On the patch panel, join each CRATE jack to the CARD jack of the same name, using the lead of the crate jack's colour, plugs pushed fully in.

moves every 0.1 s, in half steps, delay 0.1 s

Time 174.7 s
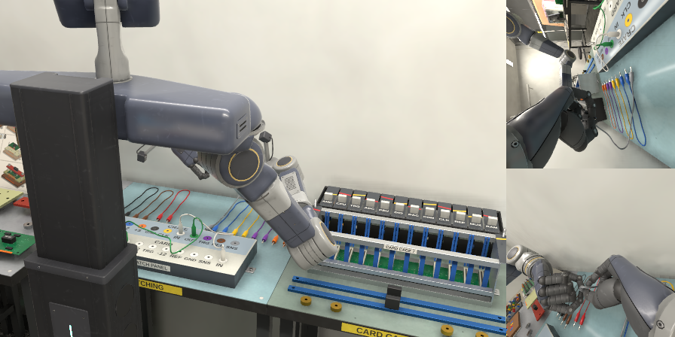C523 R477662617404529506506501600000t514537624i516557626m506543570r491540563l479539557e534661511 L472665618574562527465500594000t518462607i525450607m507454563r490457556l478458551e364631588

Rm500500502r500500502
Rm500500502l500500501
Rm500500502
Rt501495500i499505500
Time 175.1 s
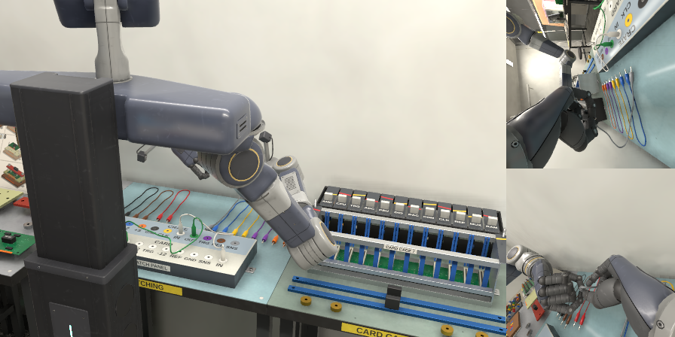C523 R477662617404529506506501600000t515535625i516557626m506543573r491540566l479539559e534661511 L472665618574562527465500594000t518462607i525450607m507454563r490457556l478458551e364631588

Rt502491500i499508500
Rt502490500
Rt501494500
Rt499499500
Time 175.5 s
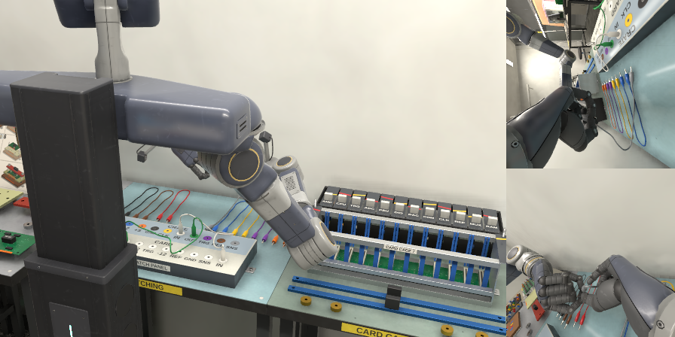C523 R477662617404529506506501600011t516528625i515564626m506543574r491540566l479539560e534661511 L472665618574562527465500594000t518462607i525450608m507454563r490457556l478458551e364631588

Rt499502500
hold
hold
hold
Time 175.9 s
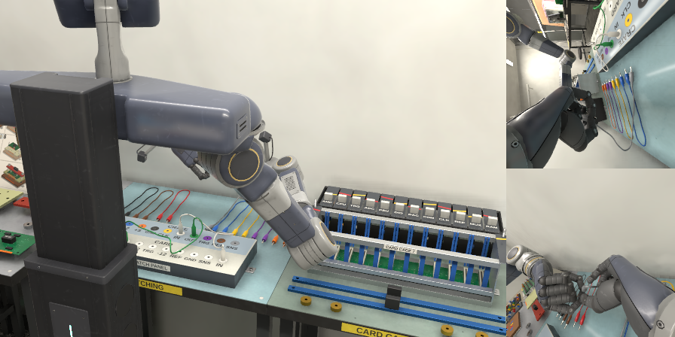C523 R477662617404529506506501600013t516527625i515565626m506543574r491540566l479539560e534661511 L472665618574562527465500594000t518462607i525450608m507454563r490457556l478458551e364631588

hold
hold
R500496497
R499494496
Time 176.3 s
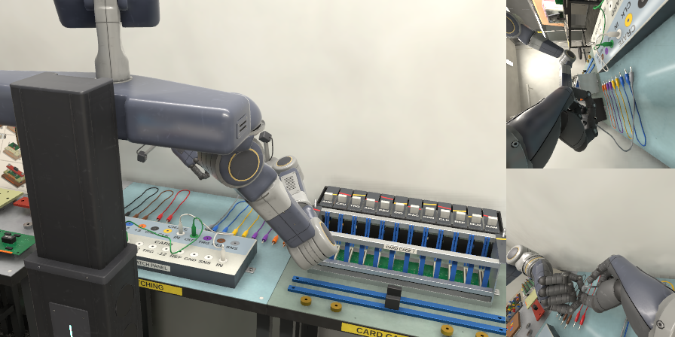C523 R477662617404529506506501600012t516528625i515565626m506543574r491540566l479539560e534661511 L472665618574562527465500594000t518462607i525450608m507454563r490457556l478458551e364631588

hold
hold
hold
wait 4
R500496497506500497500
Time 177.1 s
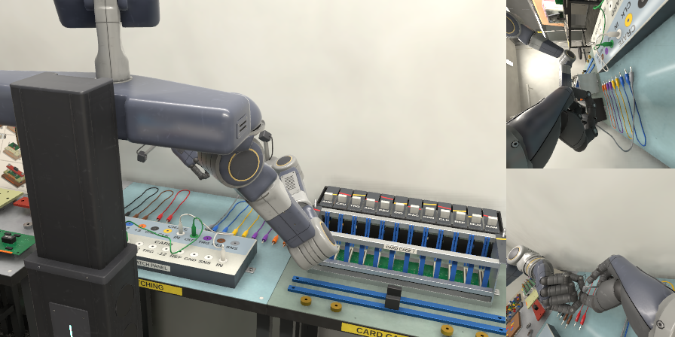C523 R477661617404529506506501600012t516528625i515565626m506543574r491540566l479539560e534661511 L472665618574562527465500594000t518462607i525450608m507454563r490457556l478458551e364631588

R497496497511500494500
R496496496520502492500
R494496494527502487500
R497496494530502487500
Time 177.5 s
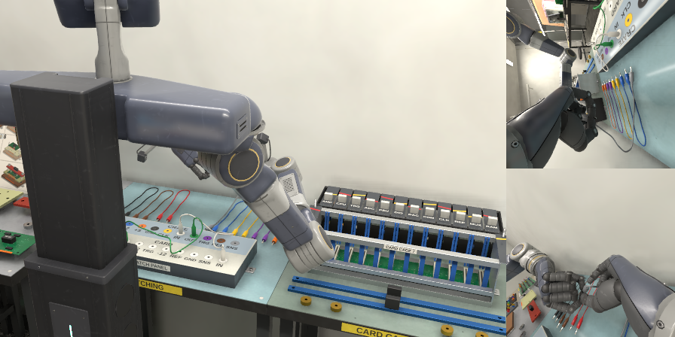C523 R477661616406533510507490599012t516528625i515565626m506543574r491540566l479539560e533662510 L472665618574562527465500594000t518462607i525450607m507454563r490457556l478458551e364631588

R496496496528500489500
R496496496521500490500
R496498496514500494500
hold
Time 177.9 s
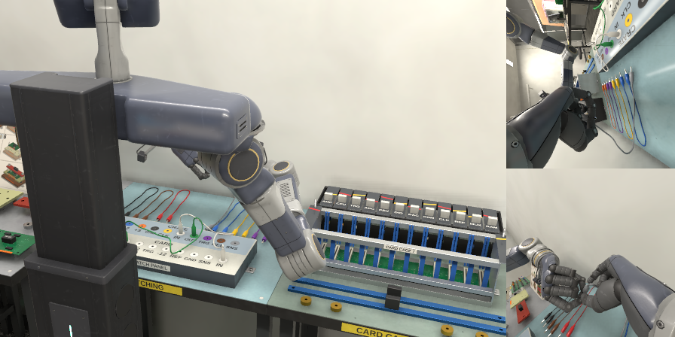C523 R476660616409538517506471596012t516528625i515565626m506543574r491540566l479539560e529666507 L472665618574562527465500594000t518462607i525450607m507454563r490457556l478458551e364631588

R497498497501500499500
R500498497
Rm500501500
hold
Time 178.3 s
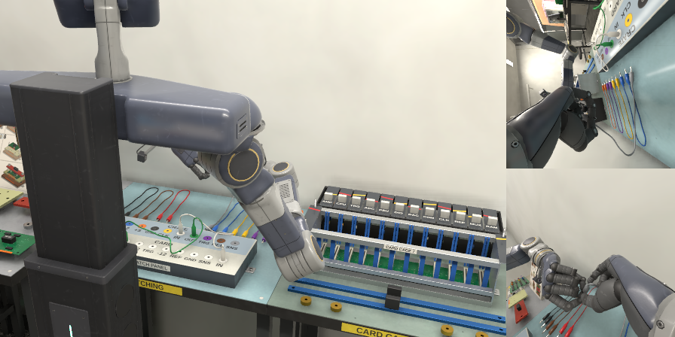C523 R476660616410539518505470595012t516528625i515565626m506543574r491540566l479539560e528666507 L472665618574562527465500594000t518462607i525450607m507454563r490457556l478458551e364631588

hold
hold
Rm499500500
hold
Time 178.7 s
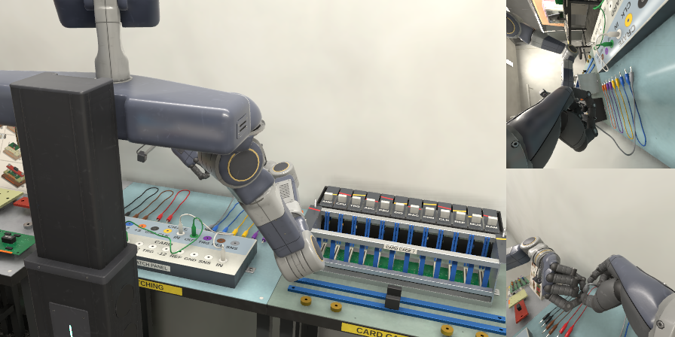C523 R476660616410539518505470595012t516528625i515565626m506544574r491540566l479539560e528666507 L472665618574562527465500594000t518462607i525450607m507454563r490457556l478458551e364631588

hold
Rm500499500
hold
Rt499506500i500494500
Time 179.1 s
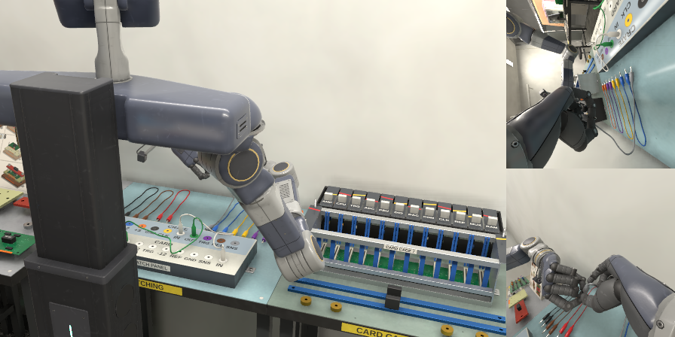C523 R476660616410539517505470595012t516528625i515565626m506544574r491540566l479539560e528666507 L472665618574562527465500594000t518462607i525450607m507454563r490457556l478458551e364631588

R497498497
Rt500506500i501494500
Rt500503499i500496499
R500498497t501510497i502489497m500500499r500500498l500500499
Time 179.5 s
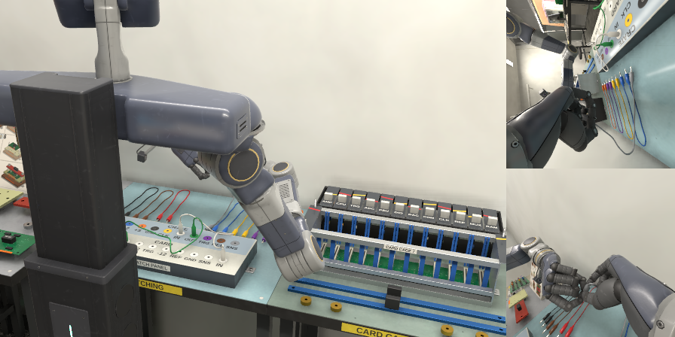C523 R476660616410539517505470595003t515533625i516559626m506543574r491540566l479539560e528666507 L472665618574562527465500594000t518462607i525450607m507454563r490457556l478458551e364631588

Rt502518493i503482493m500500497r500500497l501500497
Rt502524491i504477490
Rt503523491m500500497r500500497
Rt503522492i504479491m500500497r500500497l501500497
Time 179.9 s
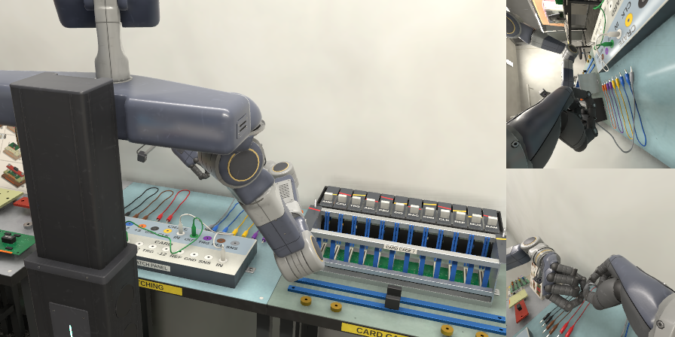C523 R476660616410539517505470595000t515536624i517556625m506543572r491540564l479539557e528666507 L472665618574562527465500594000t518462607i525450607m507454563r490457556l478458551e364631588

Rt503519493i502481492m500500497
Rt502517494i502483493m500500497r499500497
Rt502514495i502486495m500500497r499500497l500500498
Rt502511497i498490496m501500497l500500498 Lt503495497i496504497
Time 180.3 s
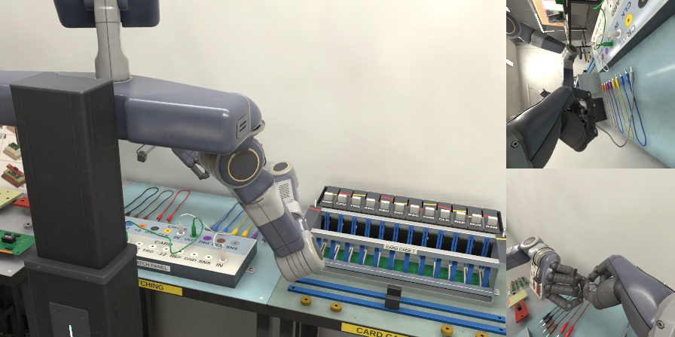C523 R476660616410539517505470595000t514536624i518556625m506543568r490540560l480539554e528666507 L472664618574562527465500594000t518462607i525450607m507454563r490457556l478458551e364631588

Rt502509497i501491497m501500497r500501497 Lt502496497i496503497m500501501r500500501l501501501
Rt502506498i501493498m500500497l500501499
Rt501505499i501494498m500501499r500502500 Li498504498m500501503r500501502l501501502
Rt502512496i503486495m500501501
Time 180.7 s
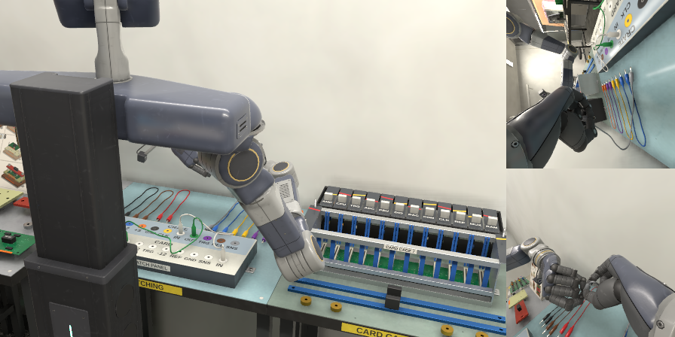C523 R476660616409539518506470595000t515536624i516558626m507544564r490540557l479540552e528666507 L472665618574562527466500594000t517462606i520448608m507455564r490457557l479459552e364631588

Rt502520492i504478490l500501500 Li500504498m500501503r500501502l500501502
Rt503523490i505473488m500500499r500501499
Rl500501499
Rm500500498r500501498
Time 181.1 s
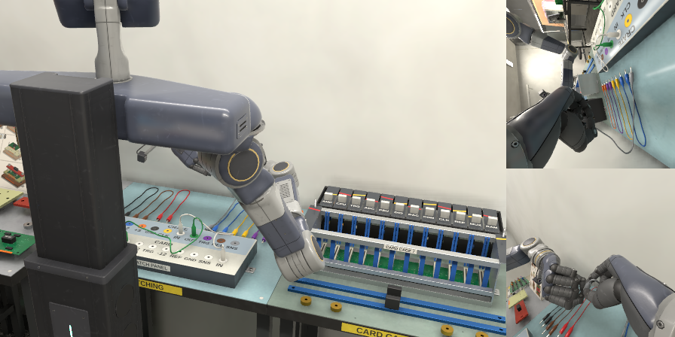C523 R476660616410539518506470595000t515539623i516558626m507544565r490542558l478541552e528666507 L472665618574562527466500594000t517462606i519448608m507456567r490459559l478460554e364631588

Rl500501499
hold
hold
Rt504525489i506471486r499501499 Lt501498499i500503498
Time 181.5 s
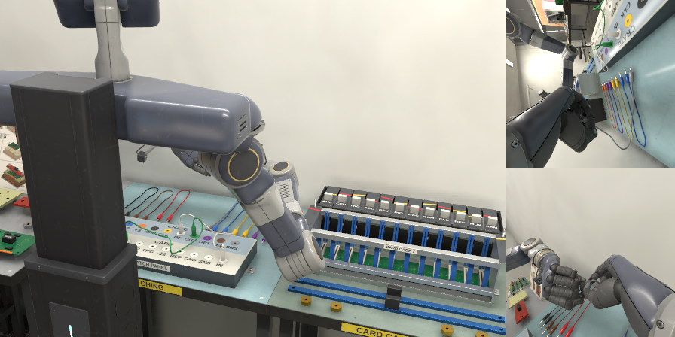C523 R476660616409539518506470595000t515539623i516558626m507545564r490542556l478542551e528666507 L472665618574562527465500594000t517462606i519448608m507457567r490459559l478460554e364631588

Rt504526488i506470485m500501499 Lt500499500i500501500
Lt500501500i500499500
Lt500503500i500497500
Lt501504500i500496500
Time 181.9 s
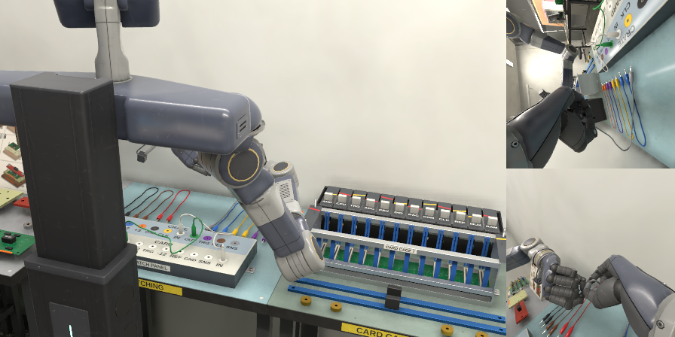C523 R476660616409539518506470595000t515539623i516558626m507546563r489543556l478542551e528666507 L472665618574562527465500594000t517462606i519447609m507457567r490459559l478460554e364631588

Lt500506500i499493500m500500501r500500501
R497500497 Li499491500m500500504r500501503l500500502
Lt500502501i498491500m500500505r500501505l500500503
Li498493500m499500505r500501505
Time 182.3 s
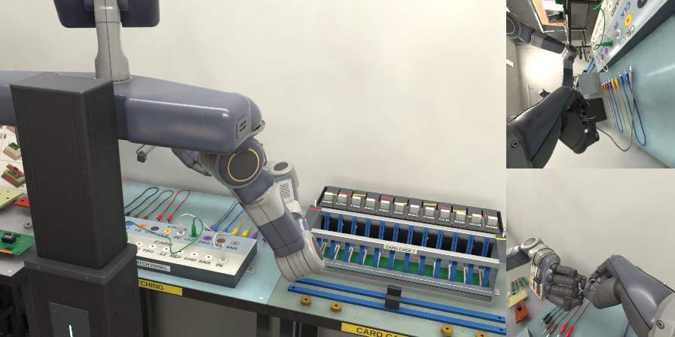C523 R476660616410539518506470595000t515539623i516558626m507546563r489543556l478542551e528666507 L472665618574562527465500594004t517468606i519440608m507457570r490459561l478460555e364631588

Li499497500r500500502
Li500501500r500500502l500500502
Lm500500501
L496496496i500502500
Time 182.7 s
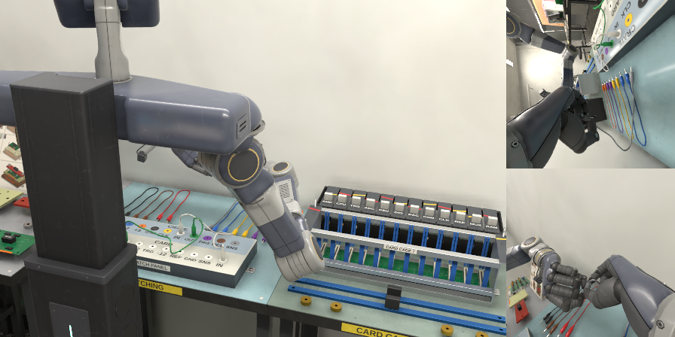C523 R476660616410539517505470595000t514539623i516558626m507546563r489543556l478542551e528666507 L472665618574562527465500594006t517468607i518436608m506457573r490460565l478460557e364631588

L484486493i500502500l501500501
L473474490
L463460486l501501501
L460454483
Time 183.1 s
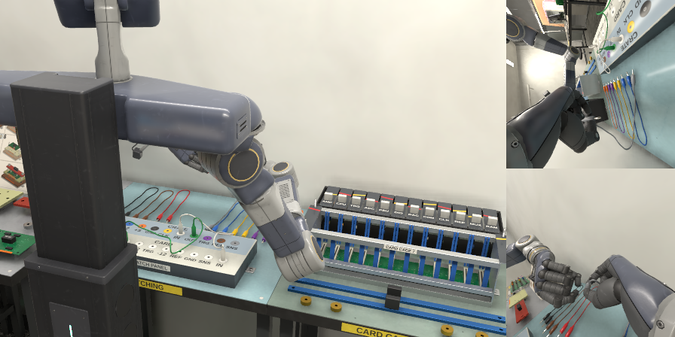C523 R476660616409539517505470595000t514539623i516558626m507546563r489543556l478542551e528666507 L468661617574562527465500594005t517468607i518438608m506457574r490460566l479460559e361630587

L468460484e470478493
L479472490e482484496
L489486494e493494499
hold
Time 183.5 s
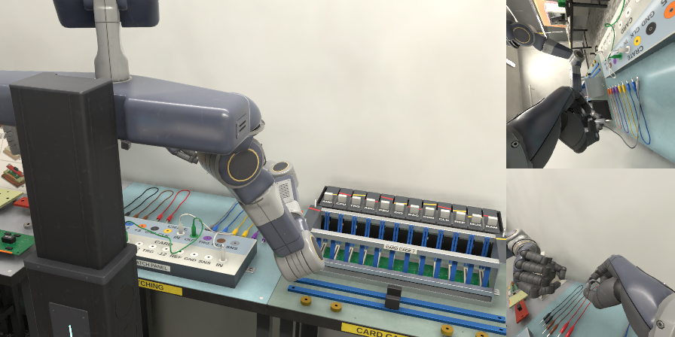C523 R476660616410539517505470595000t514539623i516558626m507546563r489543556l478542551e528666507 L462653614574562527465500594005t517467607i518438608m506457574r490460566l479461560e355626585

hold
hold
hold
R516498493 L504504496499496504500
R533498487e509496489 L507510493494490511500
